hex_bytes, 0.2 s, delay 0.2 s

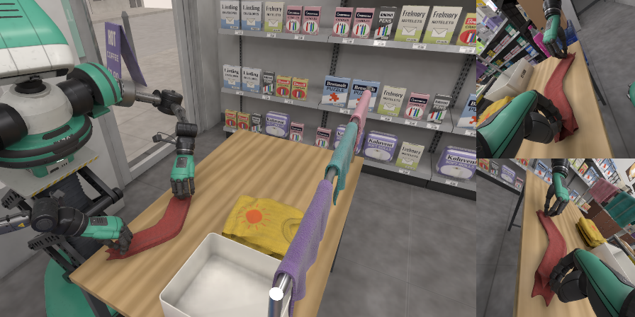R -349 637 535, 5 100 2, 87 -6 48, 0, tips 15 44 122, 20 56 124, 4 56 124, -13 53 121, -27 55 109. L -209 635 755, -1 100 -5, 7 5 100, 0, tips 16 -43 122, 21 -56 125, 4 -55 124, -13 -52 122, -28 -54 110. Base. Camera 666, -1 55 84, 100 2 0

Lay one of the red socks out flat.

8057E47FB800800800FBD7F779282080584281280082C80780083F8007FB83A8007FC8147FC800800800F987FB8648138037BF80D8007D47FF8007C28007F97BD800800800800
